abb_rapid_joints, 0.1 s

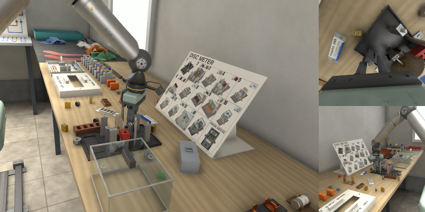R joints 22 36 6 99 -2 49 28, 539 -155 39, -5 5 -100, -70 -71 0, 28. Torso joints 470. Base. Camera 229 -834 414, 49 79 -38, 87 -49 10
MoveAbsJ [22.0,35.9,5.5,98.6,-2.0,49.3,28.4], vmax, fine, tool0;
g_MoveTo 28.3;
Set_torso [469.5];
Set_base [0.0,0.0,0.0];

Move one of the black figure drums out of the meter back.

MoveAbsJ [21.9,36.9,5.4,98.9,-2.1,47.9,28.4], vmax, fine, tool0;
Set_base [0.0,-0.1,0.0];
